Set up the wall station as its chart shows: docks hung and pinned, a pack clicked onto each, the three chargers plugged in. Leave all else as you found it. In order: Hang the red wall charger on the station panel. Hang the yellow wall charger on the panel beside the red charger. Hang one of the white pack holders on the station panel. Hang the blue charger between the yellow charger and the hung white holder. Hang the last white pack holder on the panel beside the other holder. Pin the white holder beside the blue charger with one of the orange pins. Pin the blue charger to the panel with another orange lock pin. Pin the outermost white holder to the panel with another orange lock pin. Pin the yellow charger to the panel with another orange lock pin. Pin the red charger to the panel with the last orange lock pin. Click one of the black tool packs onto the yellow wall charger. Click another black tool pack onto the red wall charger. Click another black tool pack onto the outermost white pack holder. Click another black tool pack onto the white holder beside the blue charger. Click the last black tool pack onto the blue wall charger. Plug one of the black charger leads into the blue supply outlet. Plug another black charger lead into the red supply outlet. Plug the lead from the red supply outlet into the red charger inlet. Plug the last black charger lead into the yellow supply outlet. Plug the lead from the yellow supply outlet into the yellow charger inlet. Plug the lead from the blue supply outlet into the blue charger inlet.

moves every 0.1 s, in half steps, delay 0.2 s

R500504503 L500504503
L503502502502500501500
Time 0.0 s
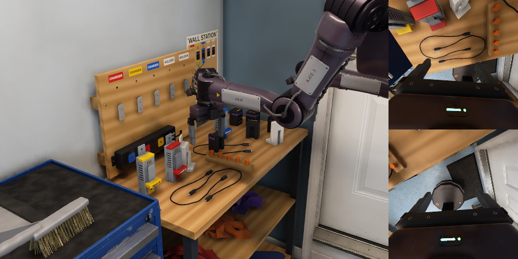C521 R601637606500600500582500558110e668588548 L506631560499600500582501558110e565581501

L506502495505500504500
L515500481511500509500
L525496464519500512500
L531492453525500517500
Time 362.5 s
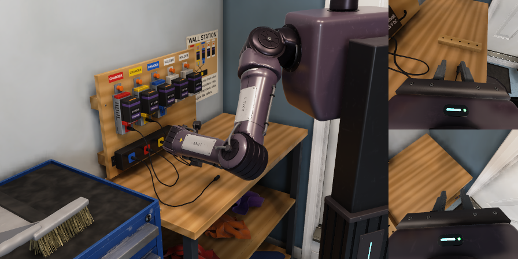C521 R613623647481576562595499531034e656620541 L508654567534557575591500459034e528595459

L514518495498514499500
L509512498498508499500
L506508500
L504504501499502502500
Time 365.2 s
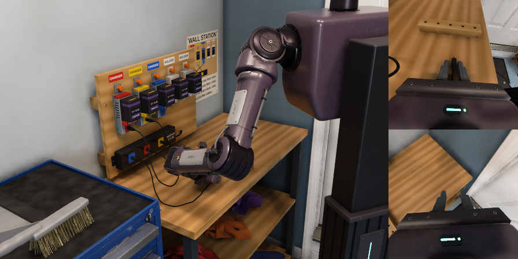C521 R613623647481576562595499531034e656620541 L514674569544558569585500447014e522601469

hold
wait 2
L505490505
L508474508
L510460517500494500500
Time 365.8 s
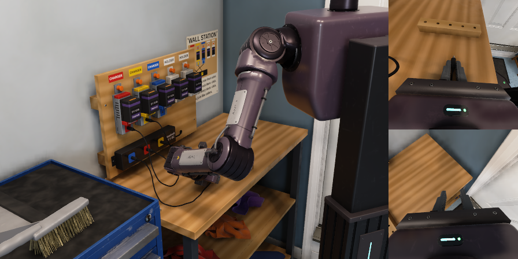C521 R613623647481576562595499531034e656620541 L515674569544558569585500447012e522601469

L508452523500484500500
L506454531500474500500
L503460536502468501500
L500464537502464501500
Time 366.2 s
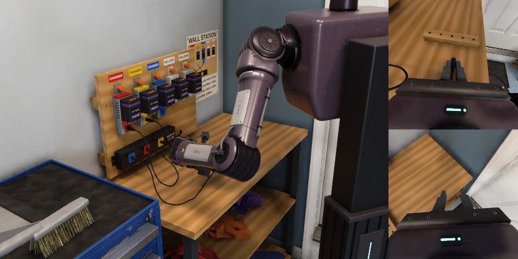C521 R613623647481576562595499531034e656620541 L516664573538558572589500454012e525600466

L496464536500464500500
L495464536500464500500
L493464535500464500500e571500496
L489466534500464500500e570500500
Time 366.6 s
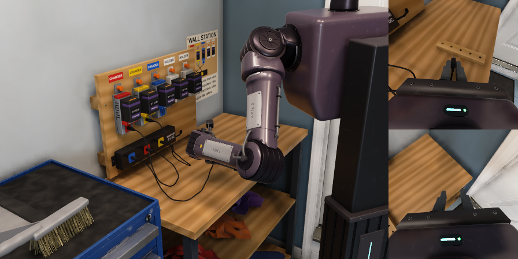C521 R613623647481576562595499531034e656620541 L516655580518557580598500479012e539602464

L484466535500462500500e562498502
L479468534499462502500e556498507
L475470533499464502500
L471470532500464500500
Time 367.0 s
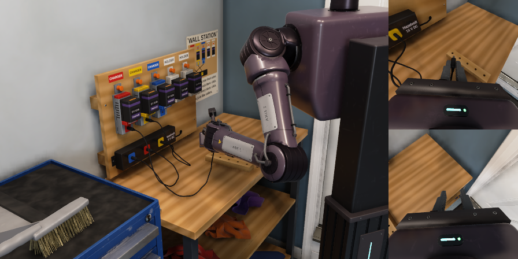C521 R613623647481576562595499531034e656620542 L512647587495557582600499507012e553604467

L466470532502462501500
L466472532499462502500e528504520
L467470530499462502500e504508516
L467468530501462502500e490514520
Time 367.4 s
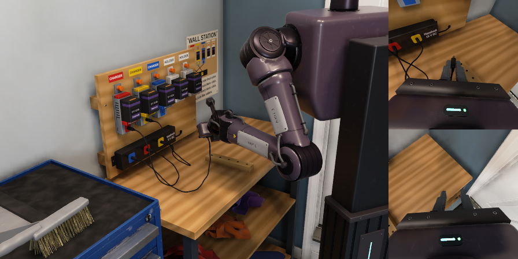C521 R613623647481576562595499531034e657620542 L505639593473557577594499534012e565607475

L465470530501462502500e483520531
L463472531499462502500e487524550
L456474532498464499500
L446478537498466499500
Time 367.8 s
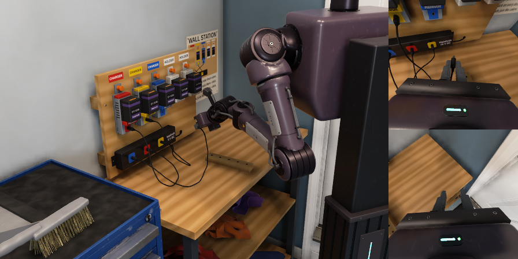C521 R613623647481576562595499531034e657620542 L497632598452557567581499558012e564612484

L435484541499470502500
L428488543499474502500
L426492542500478500500
L444496532500484500500
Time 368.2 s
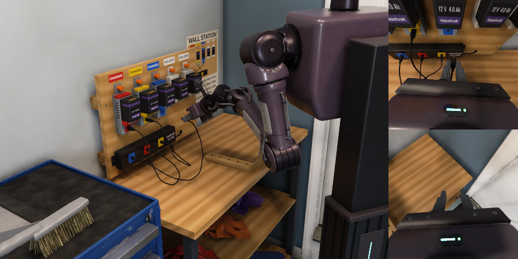C521 R613623647481576562595499531034e657620542 L485628606438557554565500576012e561618506

L467498522500490500500
L487498511
hold
hold
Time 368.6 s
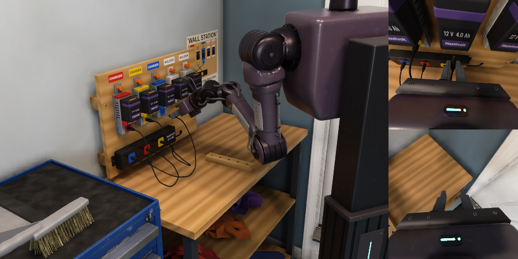C521 R613623647481576562595499531034e657620541 L474627612433557547557500582012e555619520

L503502505
hold
L500502506
L495500509499500502500
L491496512501498504500
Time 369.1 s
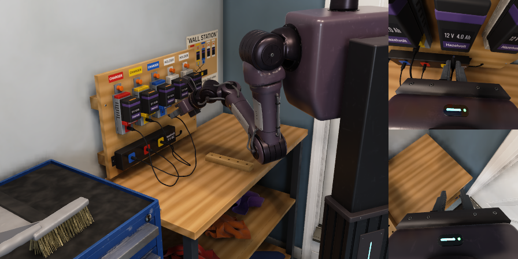C521 R613623647481576562595499531034e657620541 L473627612433557547557500582012e554619521

L485494517503498505500
L480494520503498503500
L483496518
L485498517
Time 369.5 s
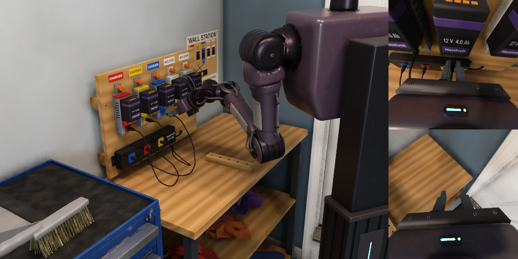C521 R613623647481576562595499531034e657620541 L471626613431555547556500583012e553619522

L485498517499500502500
L483498518
L478496521
L475496522
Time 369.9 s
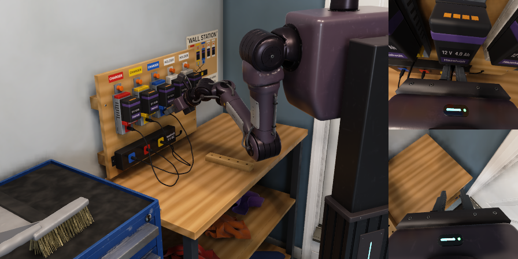C521 R613623647481576562595499531034e657620541 L468625616430555546555501583012e550619526

L481498518
hold
hold
L488500513503500503500
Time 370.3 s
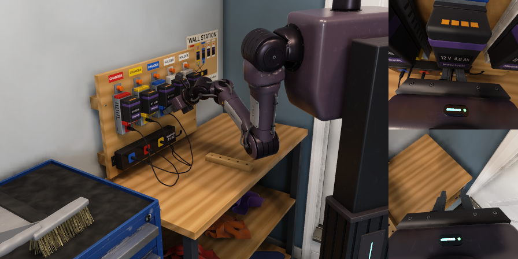C521 R614623646481576562595499531034e657620542 L467625616431556546556501583012e549618528

L493500511501500502500
L500502506499500502500
L505504503500500500500
L505504503
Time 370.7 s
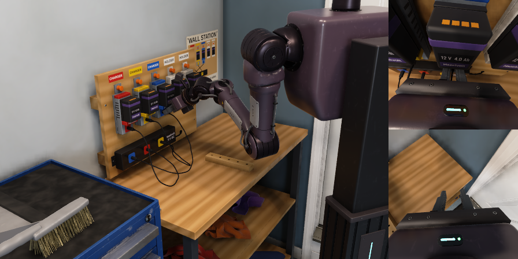C521 R613623647481576562595499531034e657620542 L467625616431557546556501583012e549618528

L505504503
hold
hold
L505504503498500499519
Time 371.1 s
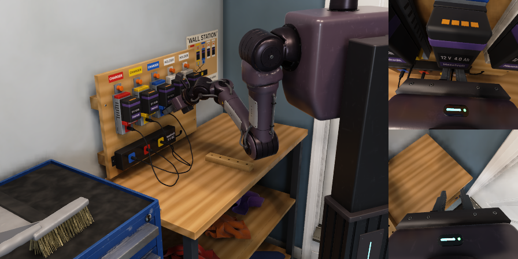C521 R613623647481576562595499531034e657620542 L467625616431556546556501583012e549618527

hold
hold
hold
hold
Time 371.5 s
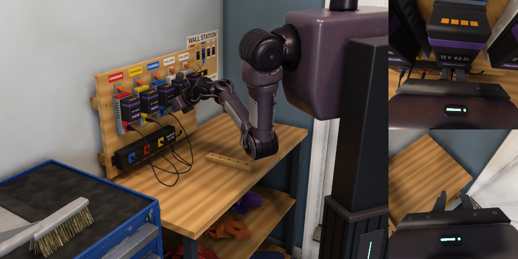C521 R613623647481576562595499531034e657620541 L467625616431556545556501583020e549618527

hold
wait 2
L511502497
L522500489
L533488484
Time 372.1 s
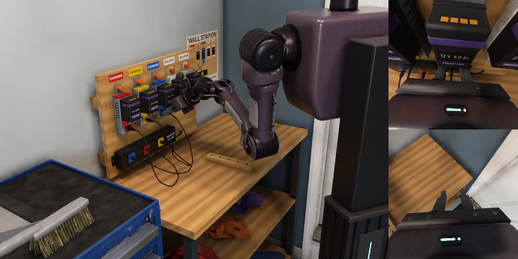C521 R613623647481576562595499531034e657620541 L467625616431557545556501583031e549618527

L542474476
L546474459
L546478446
L540488434e522502417
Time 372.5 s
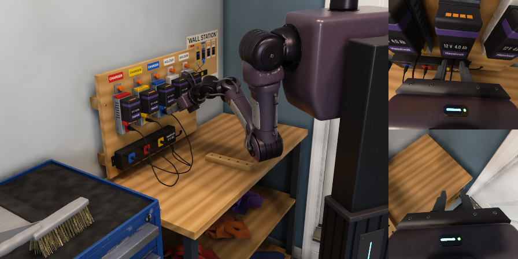C521 R613623647481576562595499531034e657620541 L473622611431557545556501583031e553619524

L538498429e510500399
L531502438e506496402
L525500453
L518500472
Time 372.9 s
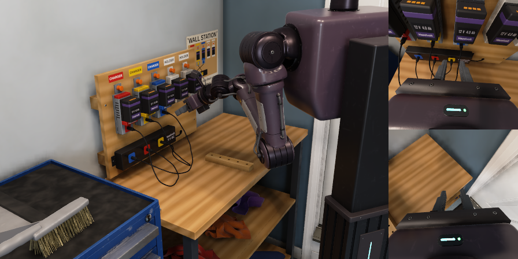C521 R613623647481576562595499531034e657620542 L482619597431557546556501583031e558619511

L512502487
L507502498
hold
hold
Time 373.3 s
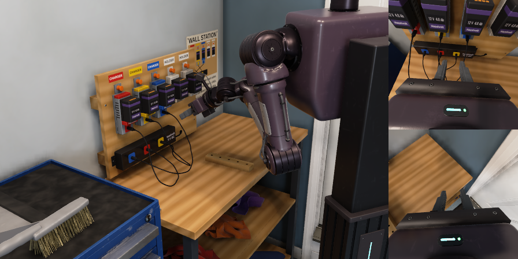C521 R613623647481576562595499531034e657620542 L486618588431557546556501583031e561618502

hold
hold
hold
hold
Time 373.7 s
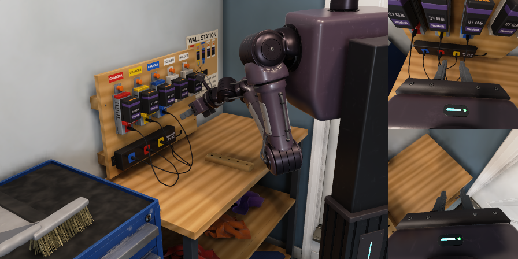C521 R613623647481576562595499531034e657620542 L486618588431557545556501583031e561618502

hold
hold
hold
hold
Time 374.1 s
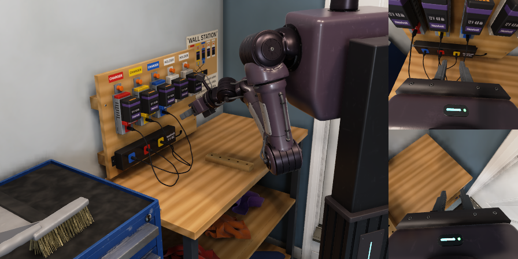C521 R613623647481576562595499531034e657620542 L486618588431557545556501583031e561618502

done
